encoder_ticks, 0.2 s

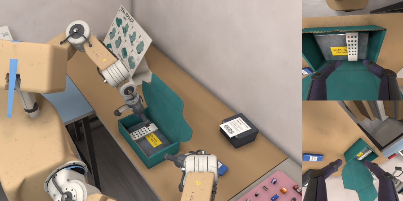R joints 122 66 -111 116 -51 27 23, 398 -239 167, 18 61 -77, -66 65 37, 53, tips 0 -35 146, 0 34 147. L joints 121 -5 -109 94 -69 9 98, 428 38 116, 30 0 -95, 0 100 0, 52, tips 0 34 146, 0 -34 146. Torso joints 418. Base. Camera -34 -668 1019, 43 59 -68, 83 -56 3
3441,2796,785,3367,1472,2352,2313,53,0,-35,146,0,34,147,3428,1997,805,3112,1259,2156,3162,52,0,34,146,0,-34,146,418,0,0,2048

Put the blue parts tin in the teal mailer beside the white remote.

3405,2692,772,3242,1447,2327,2336,91,0,-58,146,0,57,147,3428,1997,805,3111,1260,2156,3160,51,0,35,146,0,-34,146,418,0,0,2048
